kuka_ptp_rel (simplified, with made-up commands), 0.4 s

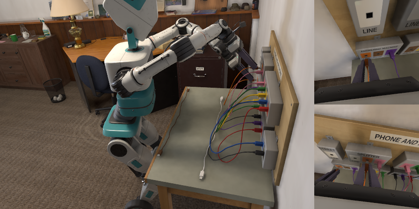R joints 120 5 -106 67 -98 77 -105, 665 -44 281, 65 -14 -74, -21 -98 0, 14. L joints 111 25 -122 81 -101 41 -126, 703 125 131, 65 -15 -74, -22 -98 0, 14. Torso joints 288. Base. Camera 336 -1166 769, -14 84 -52, 99 9 -11

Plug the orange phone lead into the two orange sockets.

R: PTP_REL {A1 -0.76, A2 -0.68, A3 -0.04, A4 -2.74, A5 0.01, A6 -0.56, A7 -1.86}
R: GRIP(0.0)
L: PTP_REL {A1 -1.10, A2 -1.25, A3 0.58, A4 -3.09, A5 1.55, A6 -0.17, A7 -2.31}
L: GRIP(0.0)
